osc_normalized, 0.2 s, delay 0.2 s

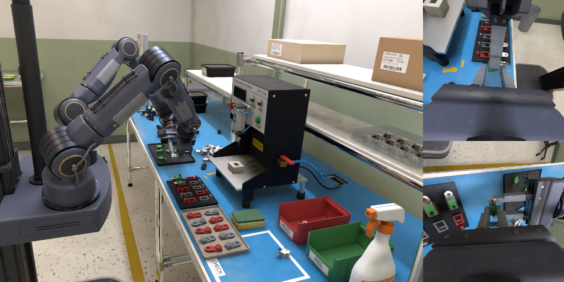R 457 123 101, -1 58 -81, -1 81 58, 15. L 457 142 88, 2 -78 -63, -100 -2 0, 31. Base. Camera 139 -1120 622, 32 88 -34, 94 -33 5

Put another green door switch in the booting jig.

[-0.002, -0.017, 0.002, -0.022, 0.009, 0.013, 1.00, 0.006, 0.074, 0.039, 0.009, 0.011, -0.001, 0.45, 0.000, 0.000, 0.000]
